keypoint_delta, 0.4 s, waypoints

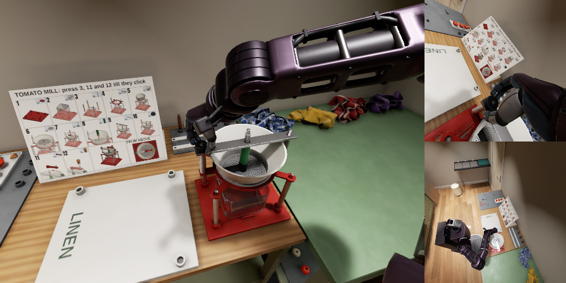R -23 274 306, 0 100 0, -65 0 76, 31, tips 13 17 104, 20 61 105, 5 61 105, -8 34 55, -18 34 48. Base. Head -14 41. Camera 529, 0 66 75, 100 0 0

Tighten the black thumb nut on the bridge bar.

R500500502512501539486501460t500502500i500498500m500498500r500500501l500500501 B500500500
